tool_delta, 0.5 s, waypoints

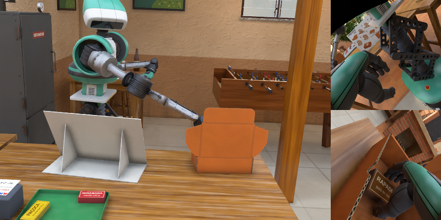R 311 660 1562, 11 96 -24, 99 -10 6, 75, tips 15 -1 124, 21 89 126, 4 90 126, -12 90 122, -27 88 109. L -135 493 2308, -11 96 -25, 37 27 89, 38, tips 15 -21 124, 21 -73 126, 4 -74 125, -13 -74 122, -27 -76 110. Base. Camera 1461, 1 26 97, 100 -4 0

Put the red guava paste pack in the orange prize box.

R481498422500500500496t501504501i500501500m500500500r500500500l499503499 L500500500500500500501t500500500i500501500l500500500 B500500500
